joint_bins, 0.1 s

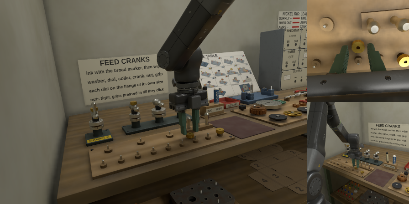R joints -23 41 92 0 48 21, 523 126 899, -1 0 -100, 3 -100 0, 33. Torso joints 466. Camera 19 415 1129, 92 -32 -22, -35 -93 -8

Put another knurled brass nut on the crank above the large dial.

128 128 128 128 127 128 77 128
